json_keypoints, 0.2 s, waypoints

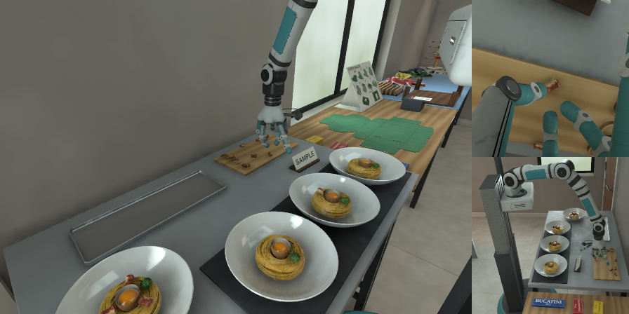R 583 -231 61, 0 1 -100, 75 66 0, 24, tips 0 -20 147, 111 -36 131, 12 16 147, -12 16 147, -112 -36 129. Base. Camera 201 557 456, 51 -73 -46, -83 -56 -3
{"arm": {"points": [582.8, -231.5, 181.5, 565.9, -245.5, 61.4, 599.2, -216.3, 61.5], "thumb": [0.0, -20.4, 146.8], "index": [110.9, -35.6, 131.1], "middle": [11.6, 16.3, 147.0], "ring": [-11.7, 16.2, 146.8], "little": [-112.2, -36.3, 129.4]}, "base": [0.0, 0.0, 0.000]}

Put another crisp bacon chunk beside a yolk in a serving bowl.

{"arm": {"points": [582.4, -226.9, 161.4, 564.9, -241.7, 41.4, 599.8, -210.9, 41.5], "thumb": [0.0, -21.4, 146.8], "index": [113.4, -36.6, 128.3], "middle": [12.5, 17.3, 147.1], "ring": [-12.4, 17.4, 146.9], "little": [-111.9, -36.4, 129.6]}, "base": [0.0, -0.1, 0.000]}
